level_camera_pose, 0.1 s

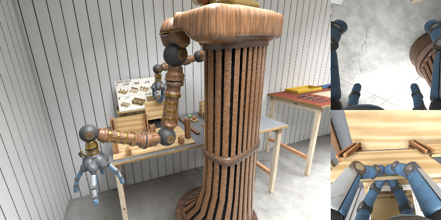R -80 406 1587, -2 100 0, -87 -2 50, 8, tips 0 -14 176, 12 -3 175, -2 14 177, -14 3 176. L -370 605 761, 0 100 0, -20 0 98, 195, tips 0 110 179, 110 0 179, 0 -110 179, -110 0 179. Base. Camera 683, -2 30 96, 100 7 0
R480601647498600500413498550008t500500500i500500500m500500500r500500500 L407651440500600500480500598195t500500500i500500500m500500500r500500500 B500500500

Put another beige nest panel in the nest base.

R480603647498600500413498550000t493528478i471523476m520460465r536478469
